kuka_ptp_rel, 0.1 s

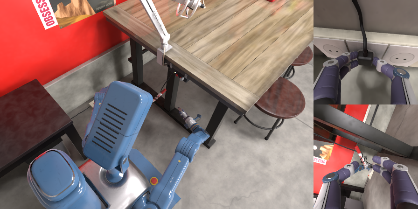R joints 113 -13 69 110 -73 15, 672 108 327, 24 97 -8, 40 -17 -90, 31, tips 0 -25 146, 12 24 147, -12 24 147. L joints 92 46 44 -47 -26 -7, 502 765 57, 10 54 -84, -99 3 -10, 29, tips 0 22 144, 12 -24 146, -12 -24 146. Torso joints 14. Camera -26 -311 1491, 43 40 -81, 71 -70 3

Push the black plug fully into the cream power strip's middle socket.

R: PTP_REL {A1 0.04, A2 0.01, A3 0.05, A4 0.02, A5 -0.04, A6 -0.03}
R: GRIP(31.9)
L: PTP_REL {A1 0.67, A2 0.19, A3 0.57, A4 -1.02, A5 -0.05, A6 0.59}
L: GRIP(14.2)
